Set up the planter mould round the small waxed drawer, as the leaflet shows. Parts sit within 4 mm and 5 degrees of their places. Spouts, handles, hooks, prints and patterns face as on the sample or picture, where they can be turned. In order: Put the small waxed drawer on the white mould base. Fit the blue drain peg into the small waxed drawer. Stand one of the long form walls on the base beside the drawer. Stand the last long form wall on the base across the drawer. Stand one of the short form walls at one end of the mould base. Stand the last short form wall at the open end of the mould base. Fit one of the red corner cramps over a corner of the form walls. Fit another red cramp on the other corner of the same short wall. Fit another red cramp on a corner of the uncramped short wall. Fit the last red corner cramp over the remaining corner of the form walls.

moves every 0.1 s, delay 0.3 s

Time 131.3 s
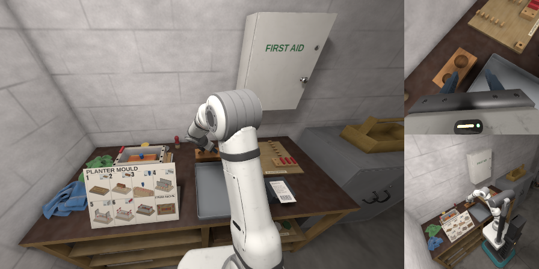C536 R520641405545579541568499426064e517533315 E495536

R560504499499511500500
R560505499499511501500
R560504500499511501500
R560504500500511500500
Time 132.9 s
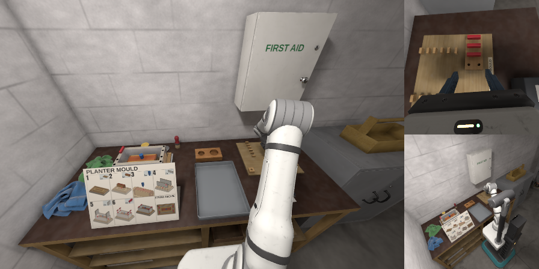C536 R616647404556583507512500401064e558546330 E495536

R504499500
hold
hold
hold
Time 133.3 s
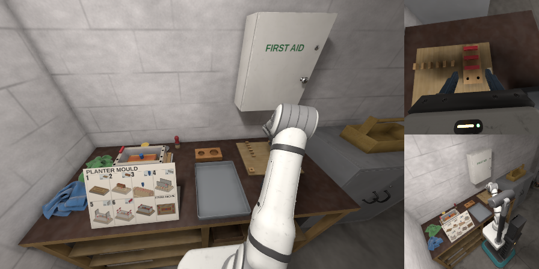C536 R625648404556583503506500400064e561549331 E495536

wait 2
R503506500
R507513500
R513524500
R515530500
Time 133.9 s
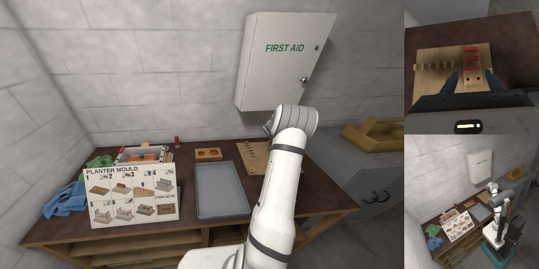C536 R625649404556583503506500400064e561549332 E495536

R513531500
R509526501
R506517500
R503510500
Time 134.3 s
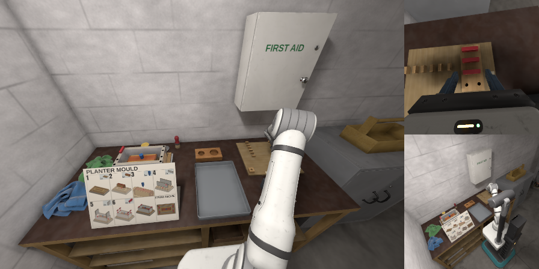C536 R630660404556583503506500400064e566555336 E495536

R501504500
hold
R500500500
R500500500500500500460
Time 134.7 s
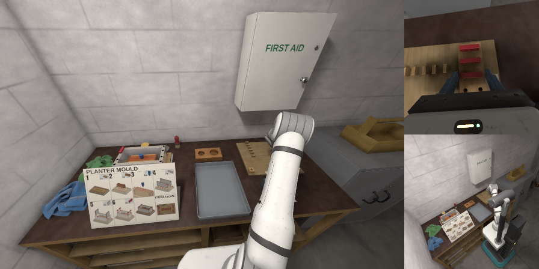C536 R632665405556583503506500400064e567558338 E495536

R500500500500500500460
R500500500500500500460
R500499500500500500460
R500499500500500500460
R500499500500500500490
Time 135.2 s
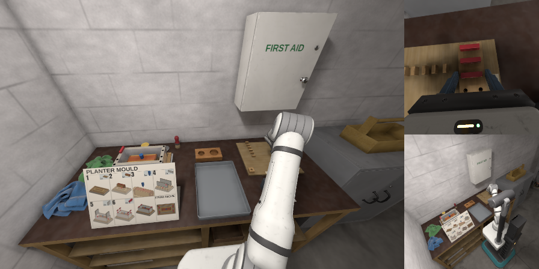C536 R632665405556583503506500400053e567558338 E495536

R500500499500500500490
R500500499500500500490
hold
hold
hold
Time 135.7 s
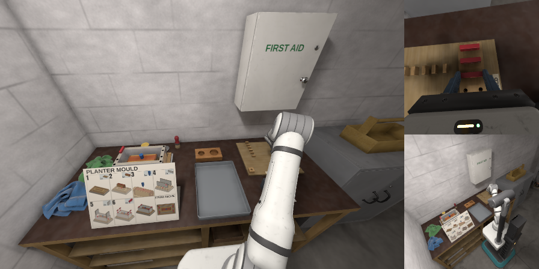C536 R632665404556583503506500400051e567558338 E495536

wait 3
R500494500
R499487500500499500500
R493479500500497500500
R485475499500495500500
R472476499500490500500
R461479498500486500500
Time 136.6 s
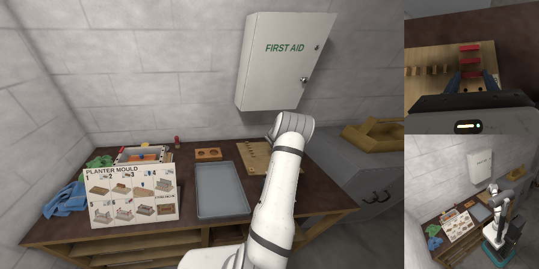C536 R631662404556583504507500400051e566556336 E495536

R452484498500482500500
R447487498500481500500
R445490498500480500500
R444490498500480500500
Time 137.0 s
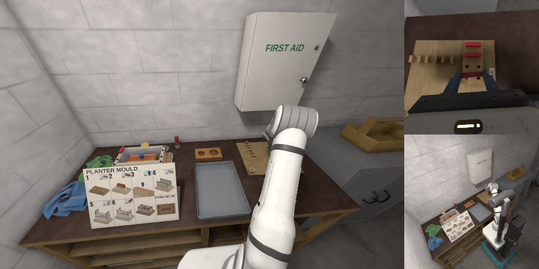C536 R619653404555583512522500403051e558545329 E495536

R444490497500480500500
R444489497500480500500
R444489497499480501500
R444490497499480501500
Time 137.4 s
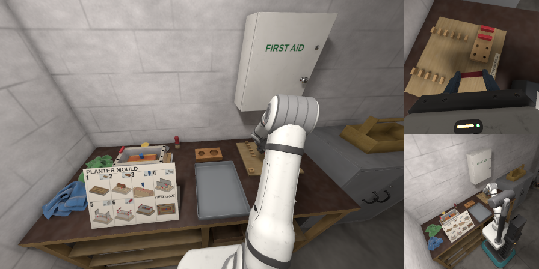C536 R597649403549583527549500413051e548536321 E495536

R444490497500480500500
R443490497500479500500
R443489497500479501500
R443490497500480501500
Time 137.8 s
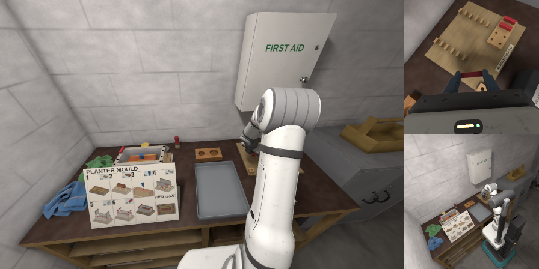C536 R574645402540583539571499429051e539531312 E495536

R443490496500480500500
R443490496500480500500
R443489496500480500500
R443490496500479501500
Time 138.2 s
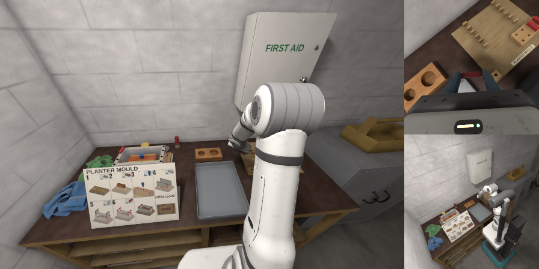C536 R551641401527583549588499452051e533527305 E495536

R442490496499479501500
R442490496500480501500
R442489496500480500500
R442490495500479500500
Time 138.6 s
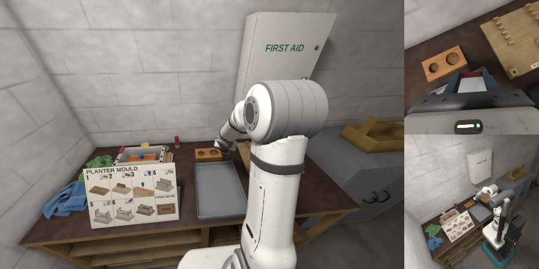C536 R528636399512583555598499479051e528524299 E495536

R442490495500479500500
R442490495500480501500
R442489494500480501500
R442489494500479501500
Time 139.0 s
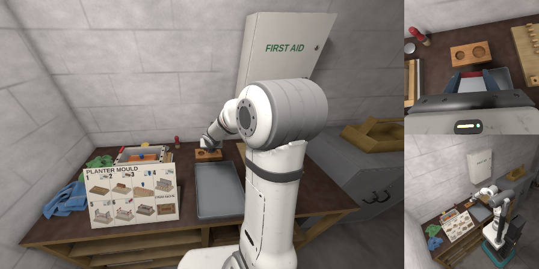C536 R502632397495583556599499511051e524524296 E495536

R442489494500479500500
R441490494499479500500
R441490494499479500500
R442489494500479501500
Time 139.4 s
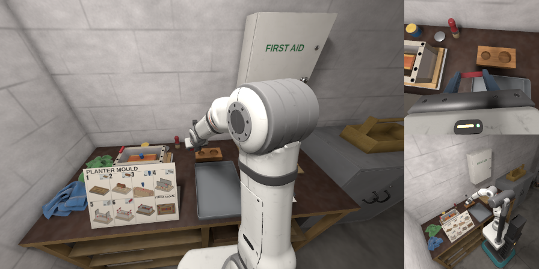C536 R482628395481583553594499535051e520524295 E495536

R442489494500480501500
R442490493500480501500
R442494493500479501500
R443497493500479501500
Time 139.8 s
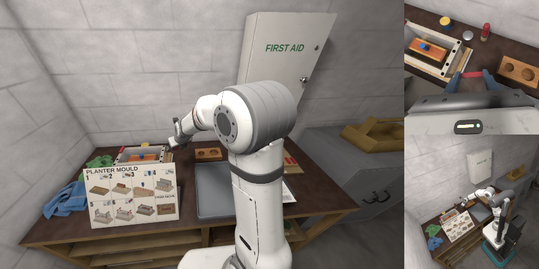C536 R458624392467583545580499560051e514526298 E495536

R443502493500480500500
R443506493500480500500
R444508492500480501500
R444508493500479501500
